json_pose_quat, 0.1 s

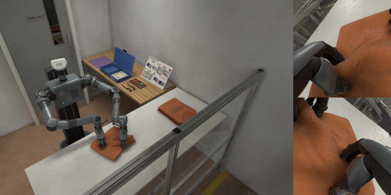R 593 39 822, -1 0 -100, 94 -35 -1, 72, tips 17 3 125, 28 92 125, 6 93 125, -16 90 121. L 718 162 824, 0 -1 -100, -82 58 0, 44, tips 17 -19 123, 27 -79 124, 6 -79 124, -15 -75 121. Base. Camera 1685 -451 2195, -59 54 -60, 66 75 2
{"right": {"position": [0.593, 0.039, 0.822], "rotation": [0.002, -0.821, -0.571, 0.005], "gripper": 0.072, "thumb": [0.017, 0.003, 0.125], "index": [0.028, 0.092, 0.125], "middle": [0.006, 0.093, 0.125], "ring": [-0.016, 0.090, 0.121]}, "left": {"position": [0.718, 0.162, 0.824], "rotation": [0.003, 0.461, -0.888, 0.003], "gripper": 0.044, "thumb": [0.017, -0.019, 0.123], "index": [0.027, -0.079, 0.124], "middle": [0.006, -0.079, 0.124], "ring": [-0.015, -0.075, 0.121]}, "base": [0.000, 0.000, 0.000]}

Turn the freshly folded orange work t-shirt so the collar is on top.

{"right": {"position": [0.594, 0.038, 0.818], "rotation": [0.002, -0.821, -0.571, 0.007], "gripper": 0.075, "thumb": [0.017, 0.001, 0.124], "index": [0.028, 0.093, 0.125], "ring": [-0.016, 0.087, 0.121]}, "left": {"position": [0.718, 0.163, 0.820], "rotation": [0.007, 0.461, -0.887, -0.001], "thumb": [0.017, -0.018, 0.123], "index": [0.027, -0.079, 0.125], "middle": [0.006, -0.078, 0.124], "ring": [-0.015, -0.073, 0.121]}, "base": [0.000, 0.000, 0.001]}
